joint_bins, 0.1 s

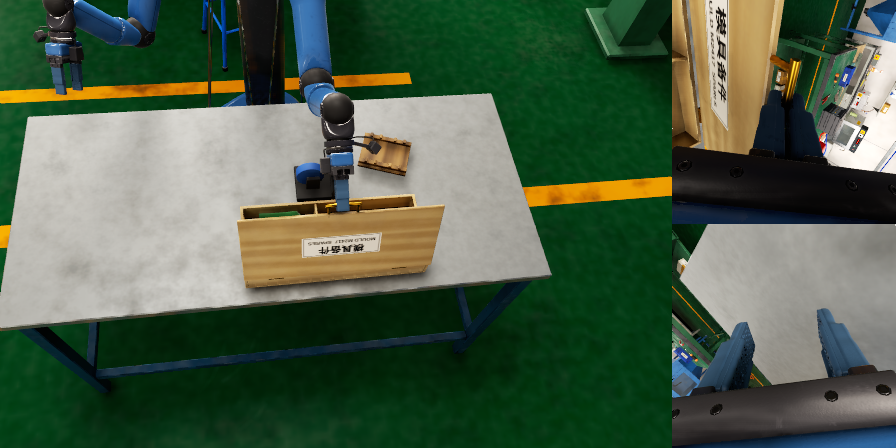R joints 22 20 126 25 -113 -97, 553 -313 1037, 59 18 -79, -81 4 -59, 61. L joints 26 50 85 2 -80 -92, 743 532 1165, 75 33 -57, 52 23 82, 8. Torso joints 636. Base. Camera 1420 626 2312, -48 -7 -88, -28 96 8

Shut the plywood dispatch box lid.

128 128 128 128 128 128 165 128 126 133 128 123 128 18 128 128 128 128
